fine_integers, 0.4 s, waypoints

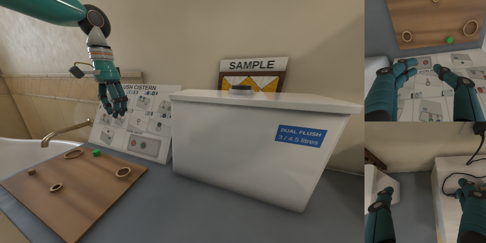R 515 -314 1110, 58 -8 -81, -4 -100 7, 126, tips 0 -75 145, 12 74 147, -12 74 146. L 462 392 971, 1 -1 -100, 17 99 -1, 32, tips 0 25 146, 12 -24 147, -12 -24 147. Base. Head 23 20. Camera 194 36 1075, 87 37 -34, 39 -92 0
51477,-31409,110986,29171,-327,9331,12610,0,-7533,14548,1151,7394,14651,-1152,7373,14645,46215,39187,97120,2660,31153,-118,3222,0,2511,14553,1151,-2434,14693,-1151,-2408,14715,0,0,0,3998,3494

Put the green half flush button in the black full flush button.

51469,-31414,110947,29166,-336,9318,12610,0,-7457,14549,1152,7370,14651,-1152,7430,14601,43765,50158,84868,3354,30998,-105,3196,0,2479,14586,1152,-2383,14658,-1152,-2413,14732,-4,-10,-2,4004,3493
